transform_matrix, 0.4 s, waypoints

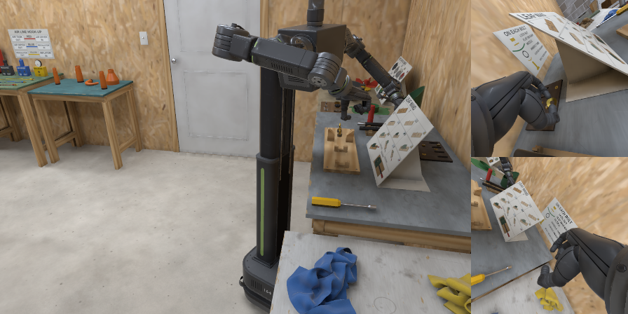R 382 -357 1252, 10 18 -98, 48 85 21, 19, tips 14 18 91, 14 61 92, 5 36 62, -8 34 55, -18 33 50. L 327 453 986, 18 -27 -94, -75 59 -31, 7, tips 14 -25 91, 15 -51 92, 5 -37 53, -9 -36 47, -19 -35 43. Base. Camera 714 -1316 1595, -57 70 -43, 78 62 -3
right matrix: -0.869 0.485 0.103 0.382 0.495 0.850 0.182 -0.357 0.001 0.209 -0.978 1.252; gripper: 0.019; thumb: 0.014 0.018 0.091; index: 0.014 0.061 0.092; middle: 0.005 0.036 0.062; ring: -0.008 0.034 0.055; little: -0.018 0.033 0.050
left matrix: -0.638 -0.748 0.184 0.327 -0.764 0.585 -0.272 0.453 0.096 -0.314 -0.945 0.986; gripper: 0.007; thumb: 0.014 -0.025 0.091; index: 0.015 -0.051 0.092; middle: 0.005 -0.037 0.053; ring: -0.009 -0.036 0.047; little: -0.019 -0.035 0.043
base: 0.000 0.000 0.000

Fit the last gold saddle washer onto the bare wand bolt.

right matrix: -0.869 0.485 0.104 0.381 0.496 0.849 0.181 -0.358 0.000 0.209 -0.978 1.252; thumb: 0.014 0.017 0.091; index: 0.014 0.062 0.092; middle: 0.005 0.037 0.061; little: -0.018 0.033 0.049
left matrix: -0.645 -0.736 0.207 0.244 -0.759 0.586 -0.282 0.469 0.087 -0.339 -0.937 1.001; gripper: 0.000; thumb: 0.015 -0.030 0.089; index: 0.016 -0.045 0.089; ring: -0.009 -0.036 0.048; little: -0.018 -0.035 0.043
